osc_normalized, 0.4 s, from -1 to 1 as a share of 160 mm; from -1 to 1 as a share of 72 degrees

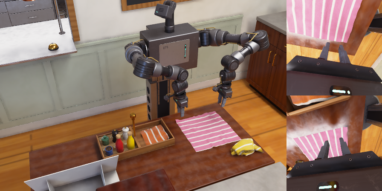R 420 -81 118, 0 6 -100, -100 0 0, 34. L 438 193 125, 0 -9 -100, -100 1 0, 30. Base. Camera 1726 -731 1272, -78 25 -57, 33 94 -4

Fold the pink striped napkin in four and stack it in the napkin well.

[0.317, 0.007, 0.049, -0.025, 0.001, -0.003, 0.38, 0.258, -0.008, 0.030, 0.036, -0.001, -0.001, 0.46, 0.000, 0.000, 0.000]
